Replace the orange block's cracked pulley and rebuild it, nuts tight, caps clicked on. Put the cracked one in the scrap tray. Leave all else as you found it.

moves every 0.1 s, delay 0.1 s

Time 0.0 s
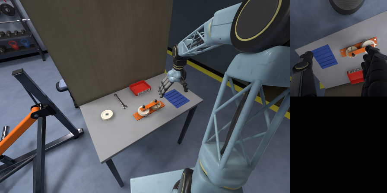C543 R549640413500600500401500484152t500408676i530590678m500590678r470590678e561514313

hold
Ri500503499r500503499
Ri500513494r500513494
Ri500520490r500520490
Ri500528482r500528482
Ri500522485r500522485
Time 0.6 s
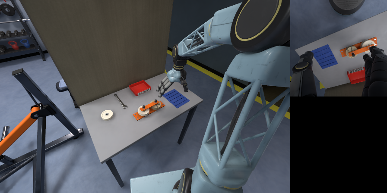C543 R549640413500600500401500484152t500408676i530605672m500590678r470605672e561514313

Ri500515489r500515489
Ri500508494r500508494
hold
hold
R494504503500506500500t500504500m500497500
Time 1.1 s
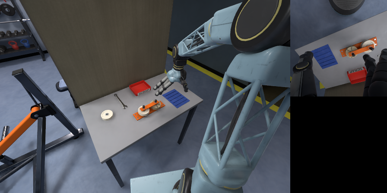C543 R549640413500600500401500484152t500407676i530624657m500590678r470624657e561514313

R484510508500517500500t500507500m500493500
R474517514500526500500t500510500m500490500
R469521517500532500500t500511500m500490500
R466523517500535500500t500510499m500490499
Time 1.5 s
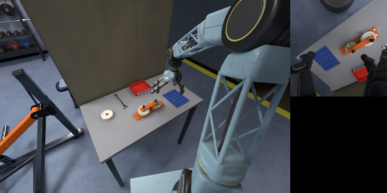C543 R542645417500600500401500511142t500416676i530625657m500581679r470625657e559516317

R466523517500536500500t500508499m500489499
R466522518500536500500t500507499m500489499
R466522518500536500500t500506500m500490500
R468521517501533500500t500507500m500490500
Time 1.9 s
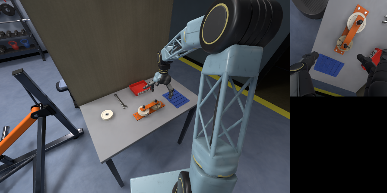C543 R528654424500600499419500558119t500426676i530625657m500568678r470625657e552521329

R473518513501528500500t500507500m500489500
R483511509501518500500t500508500m500488500
R492505504500508500500t500509500m500488500
Rt500509500m500488498
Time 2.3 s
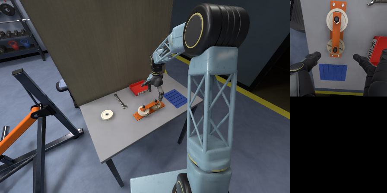C543 R518661429500600500443500582099t500433676i530625657m500555678r470625657e545526337

Rt500509500m500488493
Rt500509500m500488488
Rt500509500m500489485
Rt500509500m500490489
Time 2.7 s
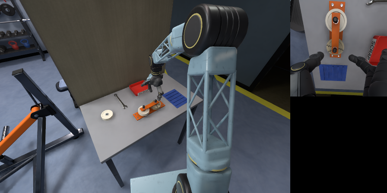C543 R518661429500600500444500583073t500443676i530625657m500539669r470625657e544526338

Rt500509497m500490494
Rt500511492m500490498
Rt500511487m500494499
Rt500511484m500495499
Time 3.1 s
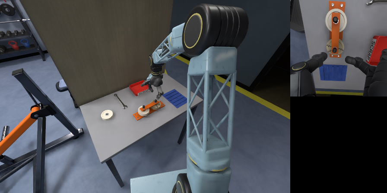C543 R518661429500600500444500583049t500455672i530625657m500527660r470625657e544526337

Rt500510488m500497500
Rt500509493m500498500
Rt500507498
Rt500506500
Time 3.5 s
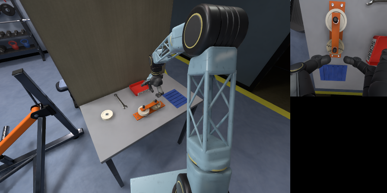C543 R518661429500600500444500583033t500467657i530625657m500524660r470625657e544526337

Rt500505501
Ri500499501m500498499r500499501
Rt500506498i500496503m500492496r500496503
Rt500502500i500499500m500500501r500499500
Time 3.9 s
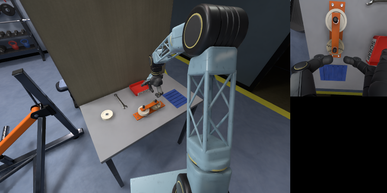C543 R518661429500600500444500583027t500473658i530625657m500523660r470625657e544526337

R502506499t500503499i500499501m500496499r500499501
R505515497t500499501i500503498m500504502r500503498
R507523495
R508527494t500499501
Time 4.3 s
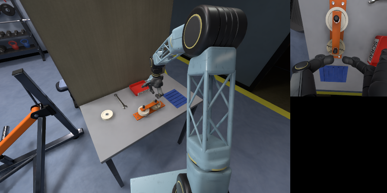C543 R519665428500600500444500583023t500475657i530625657m500521659r470625657e544527338

R507527494
R504524497i500501499r500501499
R502520499
R500518499
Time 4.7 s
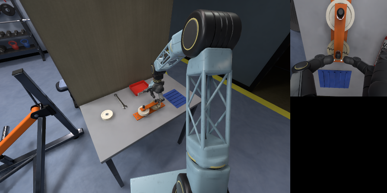C543 R521675426500600499444501583026t500474658i530624658m500523660r470624658e545530342

R500512500
hold
R500501500
Rt500503500m500498500
Rt500506500m500495500
